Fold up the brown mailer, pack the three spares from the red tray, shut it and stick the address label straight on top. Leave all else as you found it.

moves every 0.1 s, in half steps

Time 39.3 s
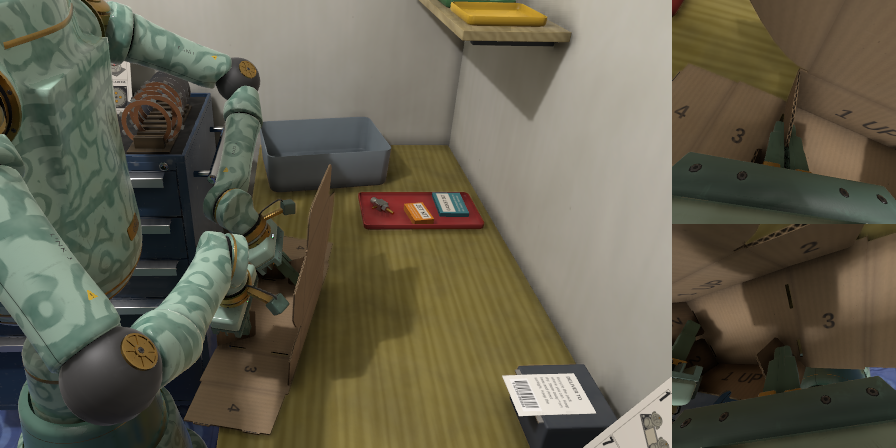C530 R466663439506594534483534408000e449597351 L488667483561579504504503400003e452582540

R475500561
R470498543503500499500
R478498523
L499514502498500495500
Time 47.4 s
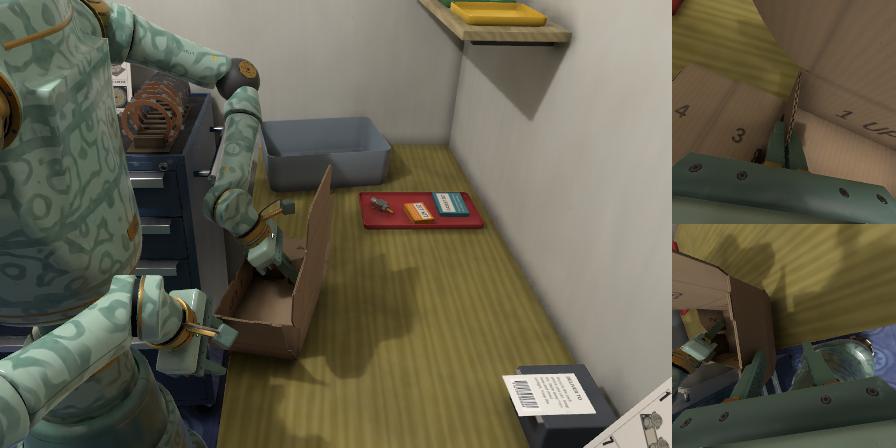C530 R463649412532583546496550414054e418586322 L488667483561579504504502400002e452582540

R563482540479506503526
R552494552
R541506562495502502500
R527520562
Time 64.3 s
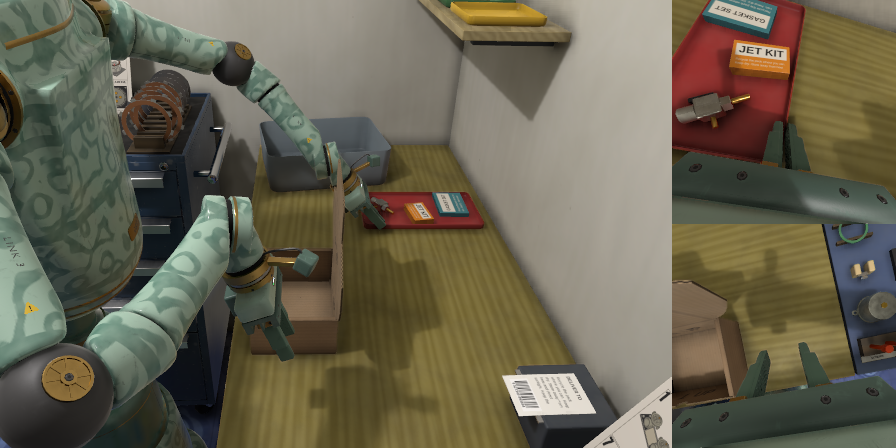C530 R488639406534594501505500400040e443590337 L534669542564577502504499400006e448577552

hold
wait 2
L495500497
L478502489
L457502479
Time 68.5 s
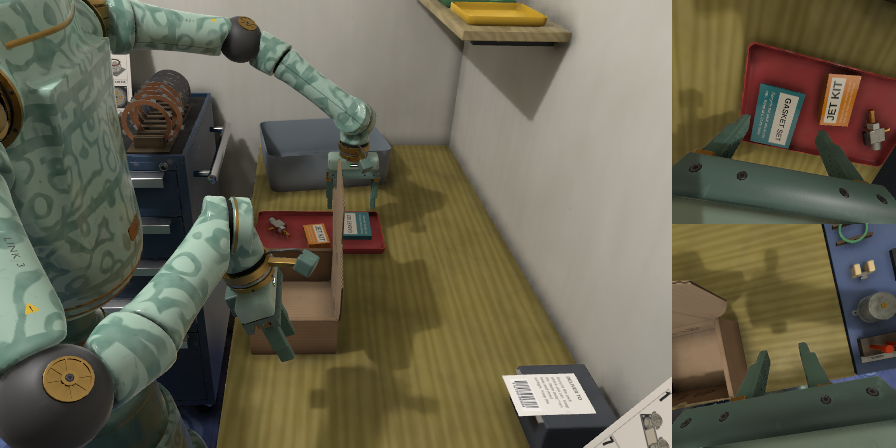C530 R488639406534594501505500400040e443590337 L515655539500600499400500497089e453564550

hold
hold
L505524507
L512548512
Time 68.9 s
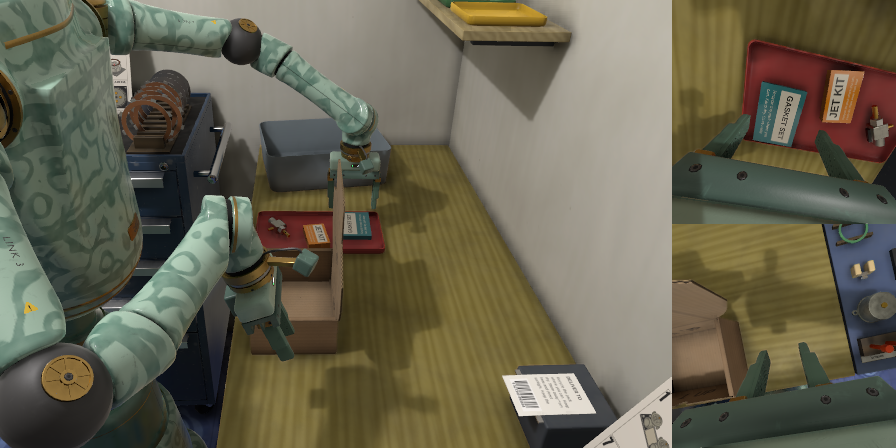C530 R487639406534594501505500400040e443590337 L516657540500600500400500498089e454566549

L511560510
L506556505
L503548504
L502534501
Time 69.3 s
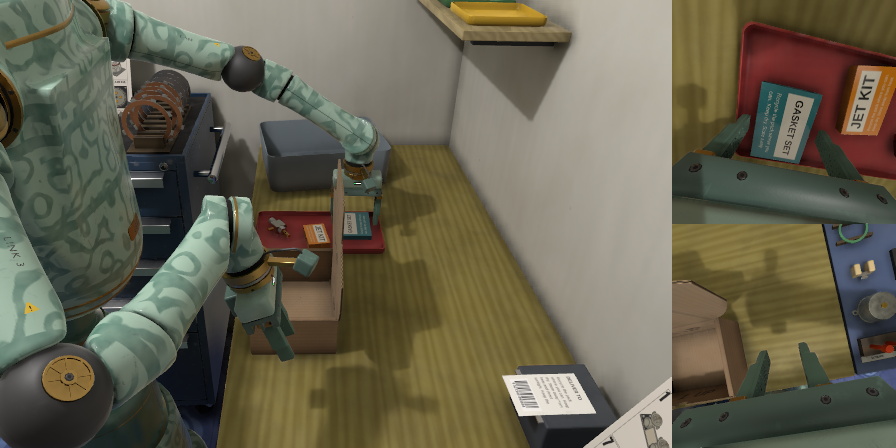C530 R488639406534594501505500400040e443590337 L517668542499600500400499498089e455577539

L500518500
hold
hold
L500498500500500500497
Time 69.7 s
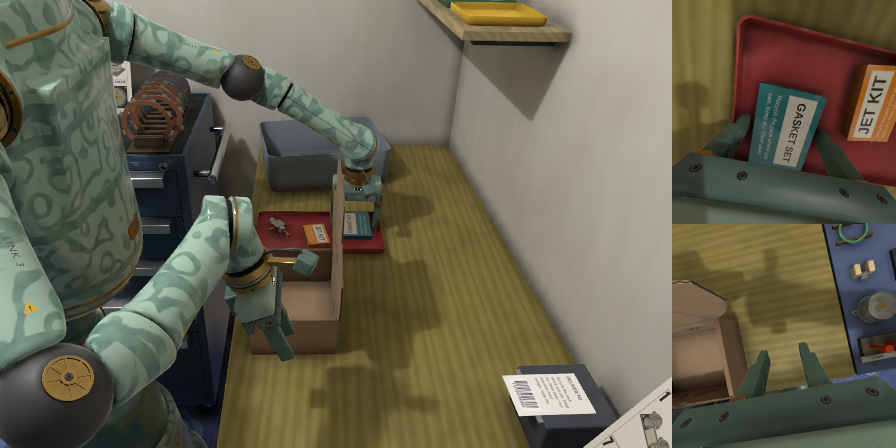C530 R488639406534594501505500400040e443590337 L517671542499600500400499498089e455579537

hold
L500500500500500500497
hold
L498498499500498500497
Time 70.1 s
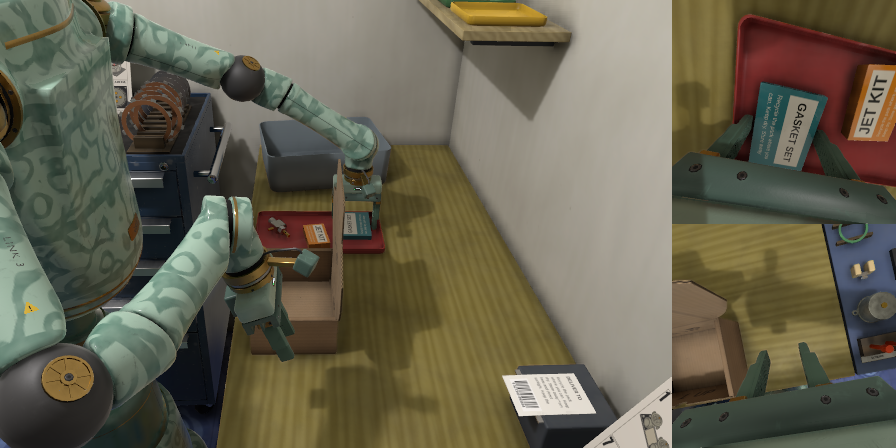C530 R488639406534594501505500400040e443590337 L517671542499600500400499498083e455580536

hold
L500498500500500500497
hold
L500500500500500500497
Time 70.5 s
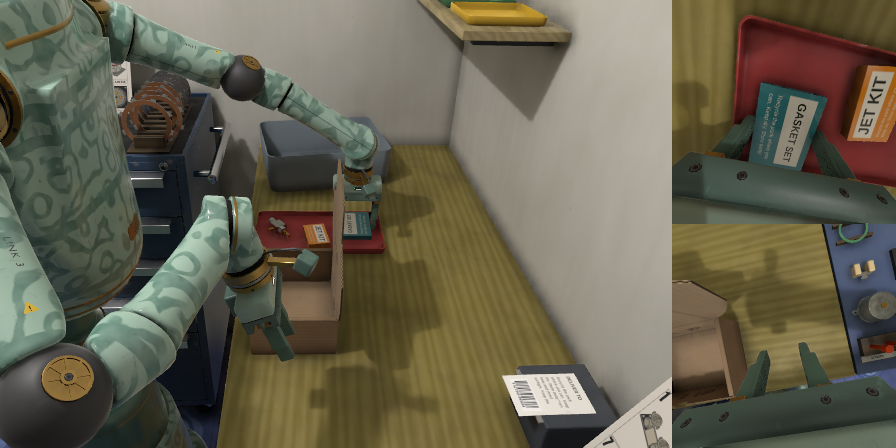C530 R488639406534594501505500400040e443590337 L517671542499600500400499497077e455580536

hold
L498500499500500500497
hold
L500492500
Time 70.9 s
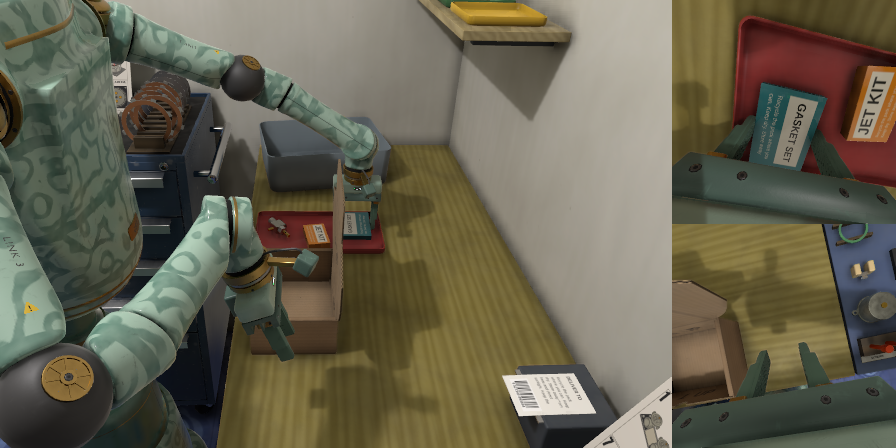C530 R488639406534594501505500400040e443590337 L517671542499600500400499497074e455580536

L500456500
L499422502e493424568
L496436503e496438549
L496474500
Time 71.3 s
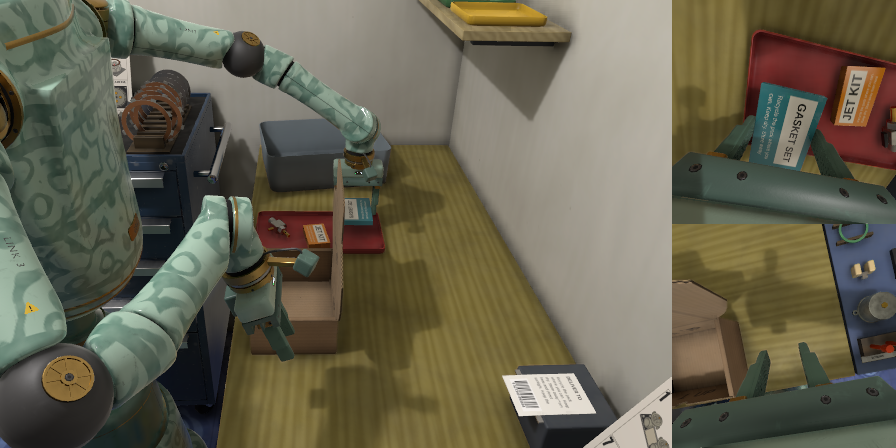C530 R487639406534594501505500400040e443590337 L517660542500600500400500497074e455569546

hold
hold
L474488489500482500500
L446480478500460500500
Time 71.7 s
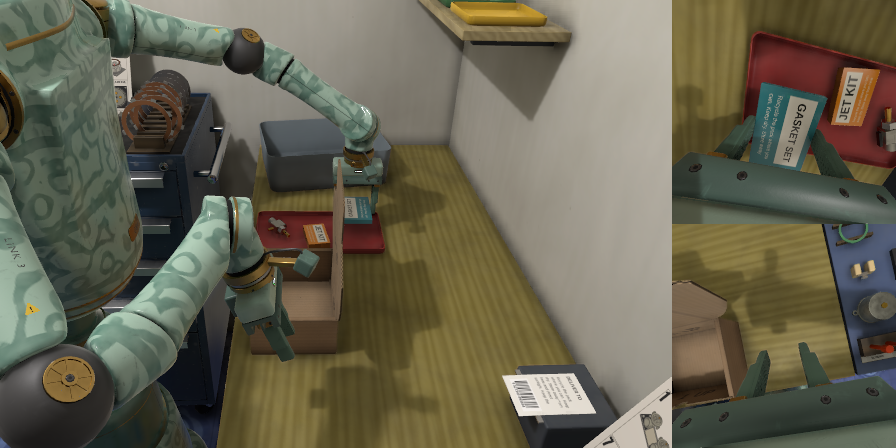C530 R488639406534594501505500400040e443590337 L516659541499600500400499493074e454567548

L417470468500440500500
L400466460499426502500e455446569
L391464453499420502500e448460566
L396464449499420502500e452468552
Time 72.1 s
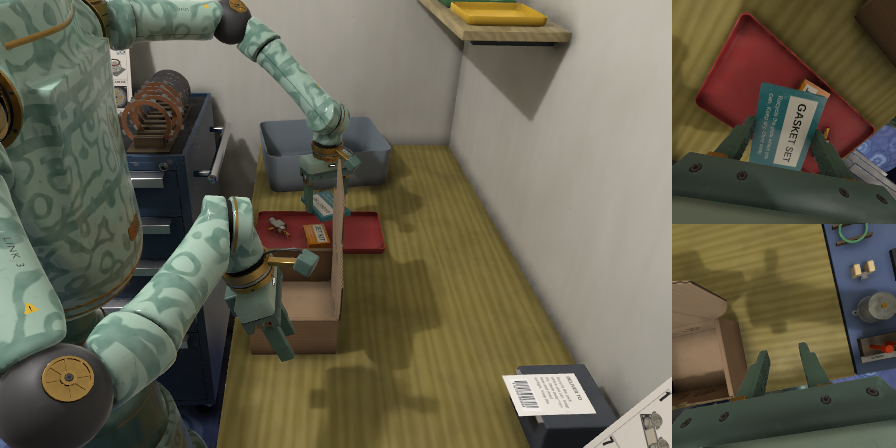C530 R488639406534594501505500400040e443590337 L500653535500600500412500453074e445556562

L415468432499424502500e472482529
L440472413499428502500e499490502
L464480396499434502500e533492469
L483486385499440502500
